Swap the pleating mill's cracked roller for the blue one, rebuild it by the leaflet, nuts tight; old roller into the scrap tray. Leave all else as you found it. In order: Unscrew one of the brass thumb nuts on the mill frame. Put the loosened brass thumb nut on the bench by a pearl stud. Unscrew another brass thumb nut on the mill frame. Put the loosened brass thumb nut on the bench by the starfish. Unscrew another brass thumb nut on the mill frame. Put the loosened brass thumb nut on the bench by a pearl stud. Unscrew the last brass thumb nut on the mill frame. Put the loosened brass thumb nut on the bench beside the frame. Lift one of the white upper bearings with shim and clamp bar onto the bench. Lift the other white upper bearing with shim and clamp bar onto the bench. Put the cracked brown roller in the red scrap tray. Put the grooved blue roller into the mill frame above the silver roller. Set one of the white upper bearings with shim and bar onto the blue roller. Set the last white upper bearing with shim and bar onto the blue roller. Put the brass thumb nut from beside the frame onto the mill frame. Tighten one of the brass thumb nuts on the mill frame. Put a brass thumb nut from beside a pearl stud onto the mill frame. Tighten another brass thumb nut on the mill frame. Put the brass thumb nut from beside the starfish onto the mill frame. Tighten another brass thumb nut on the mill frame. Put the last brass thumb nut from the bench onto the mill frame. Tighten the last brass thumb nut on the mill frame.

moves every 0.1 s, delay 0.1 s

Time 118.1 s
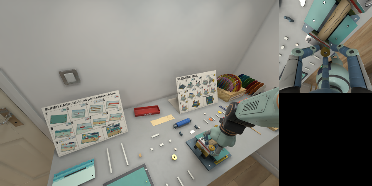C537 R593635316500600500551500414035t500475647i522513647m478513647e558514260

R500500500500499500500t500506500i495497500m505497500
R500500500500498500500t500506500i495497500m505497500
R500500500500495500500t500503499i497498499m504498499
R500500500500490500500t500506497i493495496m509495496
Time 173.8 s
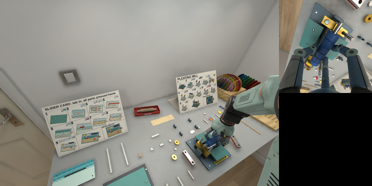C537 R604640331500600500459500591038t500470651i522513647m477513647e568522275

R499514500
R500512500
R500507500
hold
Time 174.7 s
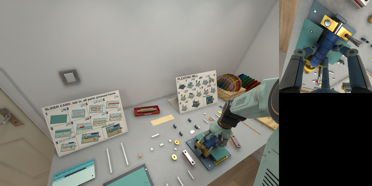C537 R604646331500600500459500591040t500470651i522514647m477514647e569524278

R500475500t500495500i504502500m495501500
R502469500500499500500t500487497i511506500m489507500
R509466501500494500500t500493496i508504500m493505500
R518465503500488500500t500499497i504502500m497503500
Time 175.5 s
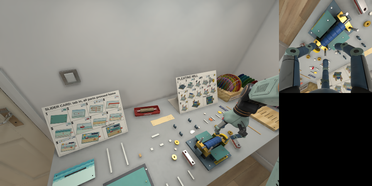C537 R616625332499600500435500576058t500462647i531518647m468518647e570521272

R550501507500469499500t500501500
R549503507500469499500
R544510506500472499500
R537518505500475499500
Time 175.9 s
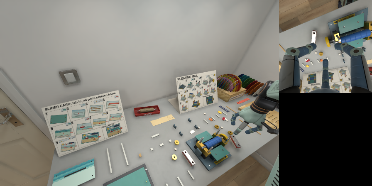C537 R638625336499600500408499538057t500464647i531518647m469518647e582528279

R525531504501483499500
R514542503501491499500
R505545501
R501542500
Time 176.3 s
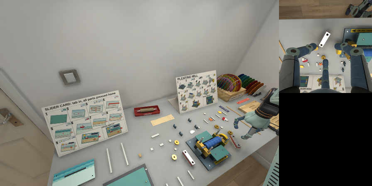C537 R650638337499600500401499513057t500464647i531518647m469518647e592537285

R500532500
R499522500500500500500
R499510500
R500503500
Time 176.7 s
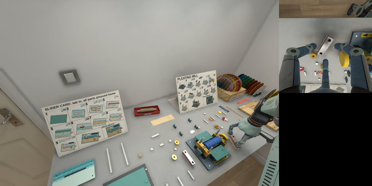C537 R650652338499600500401499512057t500464647i531518647m469518647e596542289

hold
R500500500
R500501500t500505500i496497500m505497500
R499505500
R498510500t500502499i498498499m502498499
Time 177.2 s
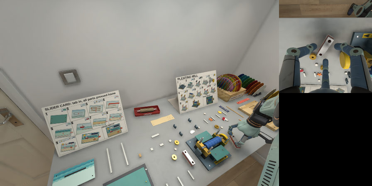C537 R650653338500600500401500512052t500466647i530517647m471517647e596543289

R499514500t500505499i493496498m507496498
R501516500t500501500i499500500m501500500
R502515500500500499500i500500501
R501512499
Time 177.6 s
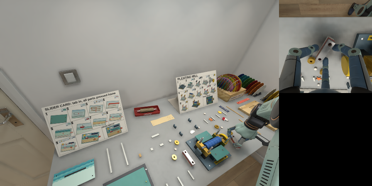C537 R650659337500600500401500512043t500470646i526515646m475515646e597545290

R501507499
Rm499500500
R500500500
hold
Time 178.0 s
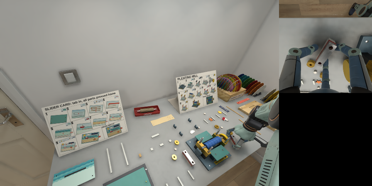C537 R650662337500600500401500512046t500469646i527515647m474516646e598547291

Rt500504501i497498501m503498501
hold
Rt500503501i496498500
Rt500504501i495497499m504497499
Ri495497499m505497499
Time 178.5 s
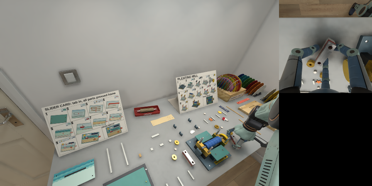C537 R650662337500600500401500512039t500473648i524514647m476514647e598547291

Rt500504501
Rt500504501
Rt500504501
Rt500504501
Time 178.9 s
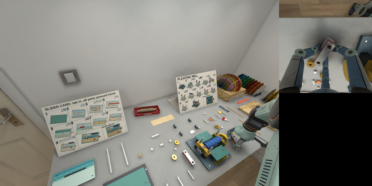C537 R650662337500600500401500512030t500477649i520512647m480512647e598547291

Rt500505500
Rt500507499m501499500
Rt500509497m501498500
Rt500512496i499497499m501497500
R500499500t500512495i499496499m501495499
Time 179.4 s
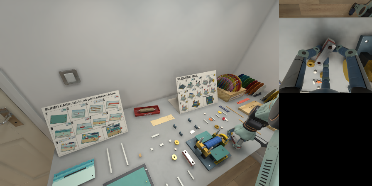C537 R650662337500600500401500512028t500481650i520513647m480513647e598547291

R500492500t500512495i499494498m501493498
R500483500
R500472500
R500464500
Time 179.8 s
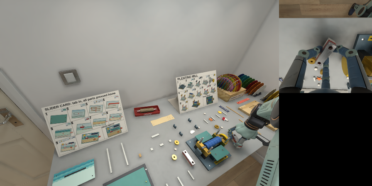C537 R650657337500600500401500512028t500482649i520514646m480513647e597545290

R500457500
R500455500
R498454500500499501500
R493457499500496501500
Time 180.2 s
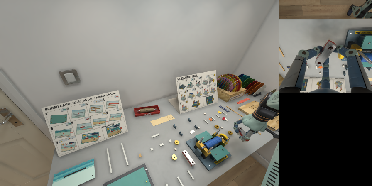C537 R650636337500600500401500511028t500482649i520514646m480513647e592536284

R481464499500489500500
R469473498499482500500
R460485498499479500500
R457495498500478500500
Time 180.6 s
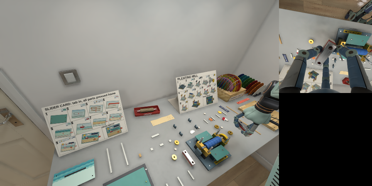C537 R641625337500600500400500493028t500482649i520514646m480513647e585530280

R456501497500478500500
R460505497500481500500
R472510498500487501500
R485512499499494501500
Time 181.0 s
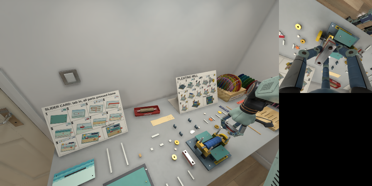C537 R623626335501600500407501463028t500482649i520514646m480513647e574523276

R495509500
hold
hold
hold
R500499499502500499500
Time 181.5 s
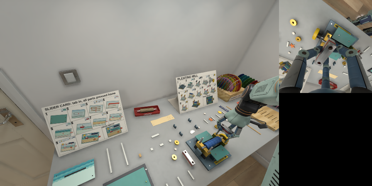C537 R620629335500600500408500461028t500482649i520514646m480513647e573524276

R500500499504499497500
R500501498
R500502499
R500504500
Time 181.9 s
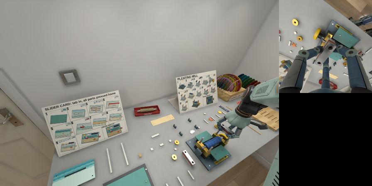C537 R620629335503600503409504460028t500482649i520514646m480513647e572522275

R500505501
R500503500
R500501500
hold
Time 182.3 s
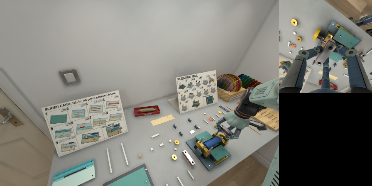C537 R620631335503600503409504460028t500482649i520514646m480513647e572523275

hold
R500502500
R500504500
R500506500
R500507500
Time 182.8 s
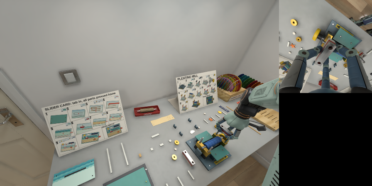C537 R620632335503600503408504460028t500482649i520514646m480513647e573523276

R500507500
R500506500
R500504500
hold
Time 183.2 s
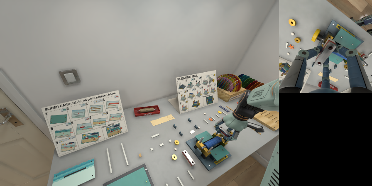C537 R620635335503600503408504460028t500482649i520514646m480513647e574524277

hold
hold
R500512500
R500523500
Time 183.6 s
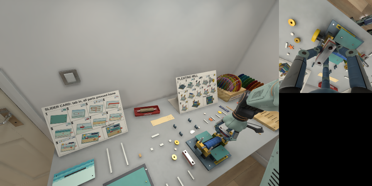C537 R621637335503600503408504460028t500482649i520514646m480513647e574525278

R500519500
R500509500
hold
hold
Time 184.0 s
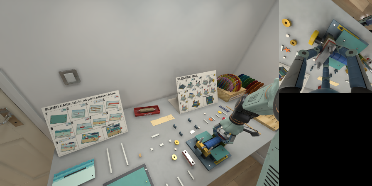C537 R620643335503600503408504460028t500482649i520514646m480513647e576526280

hold
R499500500t500506498i500497499m501496499
R499499500t500499500i499500500m500499500
R500491500t500498500i502501500m498501500
R500482500t500496499i504502500m496502500
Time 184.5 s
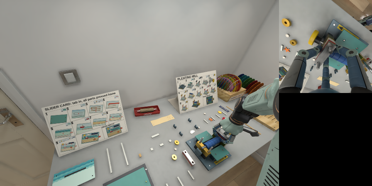C537 R620642335503600503408504460030t500480650i520515646m480514647e575526279

R499472499499503501500t500486498i510505500m490505500
R496466498498509503500t500485497i511504500m489505499
R487469494498525503500t500491498i506501500m494502500
R477475490499543502500t500499499i499498500m501498500
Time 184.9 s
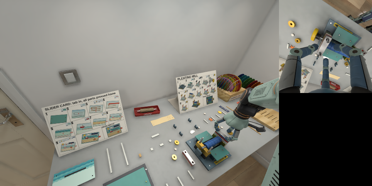C537 R619630334501600502405501470052t500467647i529518646m470518646e573523276

R471486488500553501500t500502500
R469494487500555501500t500502500
R468499487500557502500i499499500
R468500488500556502500
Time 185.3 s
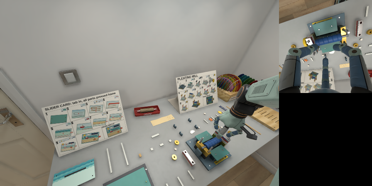C537 R604625328500600501417500556047t500468647i527516646m473516647e563517266

R468500487500556501500
R468500486500557501500
R468500486500557502500
R467500487500557502500
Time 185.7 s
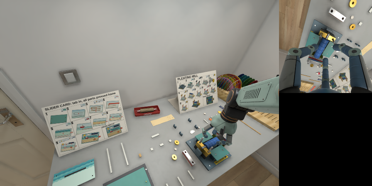C537 R592625323501600501476499597047t500468647i527516646m473516647e558514260

R468500488500556501500
R468501487500557501500
R469505487500557502500
R471512488500555502500
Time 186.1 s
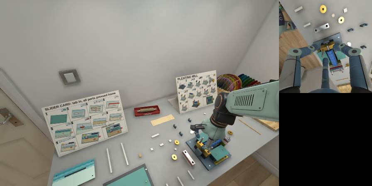C537 R578625318501600501556499583047t500468647i527516646m473515647e553512252

R476526491500543502500
R483539493500528501500
R491546497500514501500
R497547499
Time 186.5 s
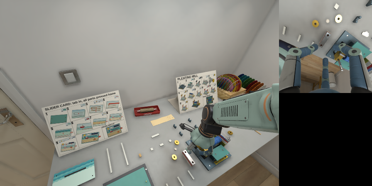C537 R569641314500600500592500539047t500469647i527516646m473515647e554513258

R500538500
R500525500
R500512500
hold
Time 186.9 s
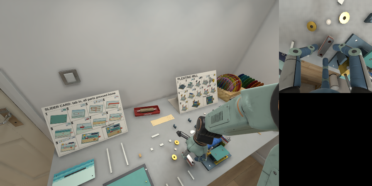C537 R569652314500600500592500539047t500469647i527516646m473515647e556517267

hold
hold
R502505500500501500500
R503511501
R502515501
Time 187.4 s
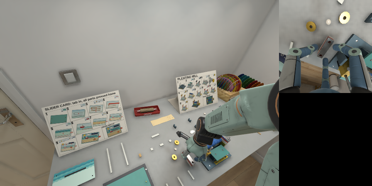C537 R569654314500600500592500538047t500469647i527516646m473515647e557518270

R500516500500501499500
R499515499
R500512499
R500507499
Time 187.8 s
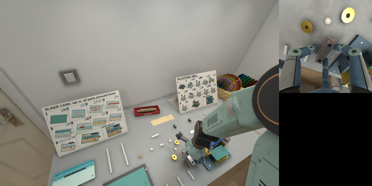C537 R570660314500600500593500537047t500469647i527516646m473515647e558520275

hold
hold
R500500500
Rt500504501i497498501m503498501
hold
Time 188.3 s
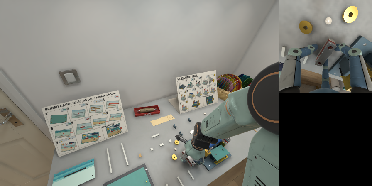C537 R570662314500600500593499537047t500469647i527516646m473516647e558521276

Rm504498500
Rt500504501i496498500m505497499
Ri496497499m505497499
Rt500504501i496497499
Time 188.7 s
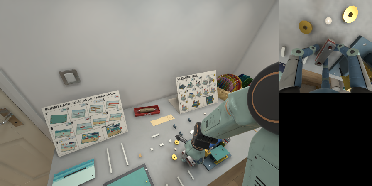C537 R570662314500600500593499537039t500473648i524514647m477514647e558521276

Rt500504501
Rt500504501
Rt500506500
Rt500507499
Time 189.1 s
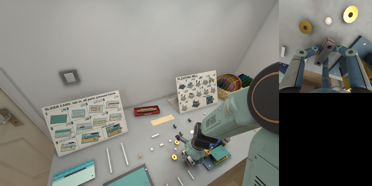C537 R570662314500600500593500537030t500478650i521512647m480512647e558521276

Rt500509497i498499500
Rt500511496
Rt500512495i497496500m501497499
R500499500t500512495i497494499m501495499
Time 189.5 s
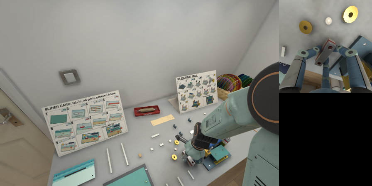C537 R570662314500600500593500537029t500481649i520514647m480513647e558521276

R500493500i498492499m502493499
R500486500i497492498m503492498
R500477500
R500469500
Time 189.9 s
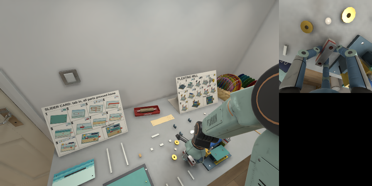C537 R570659314500600500593499537028t500482649i520514648m480513647e557520273

R500463500
R500460500
R500459500
R502459500
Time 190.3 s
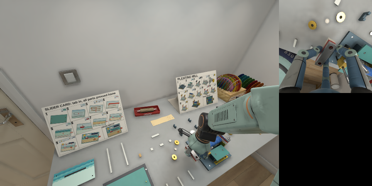C537 R570644314500600501593499537028t500482649i520514648m480513647e554514260

R508462503
R516467506
R526478511499499500500
R534488514
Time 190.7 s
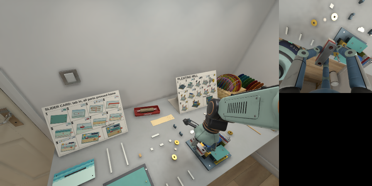C537 R575626316500600501593500537028t500482649i520514648m480513647e552512250

R535498515500499500500
R533504514
R522509509500499499500
R511512505
